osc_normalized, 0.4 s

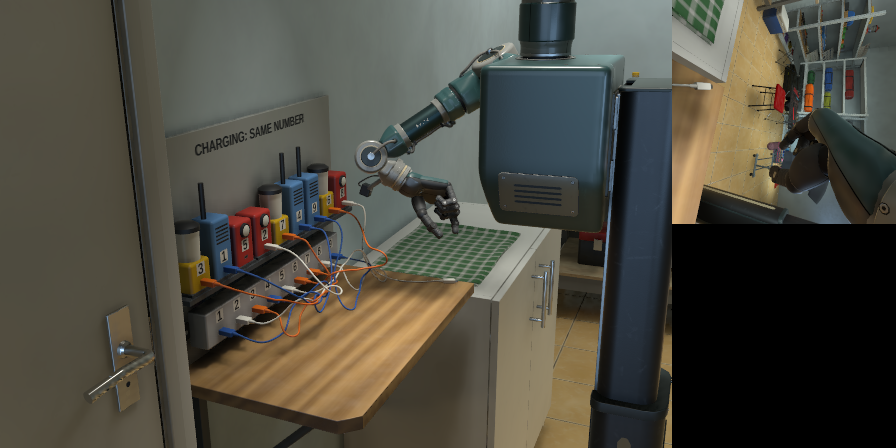R 305 -354 161, -57 36 -74, -56 -83 4, 14, tips 15 26 125, 15 67 126, 6 43 74, -10 40 66, -21 39 60. Base. Camera -146 1043 625, 43 -85 -29, -90 -44 -3

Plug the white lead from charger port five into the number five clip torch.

[-0.038, -0.201, -0.145, 0.016, -0.001, 0.713, 0.70, 0.000, 0.000, 0.000, 0.000, 0.000, 0.000, 0.000, 0.000, 0.000, 0.000, 0.000, 0.000, 0.000, 0.000, 0.000, 0.000, 0.000, 0.000]
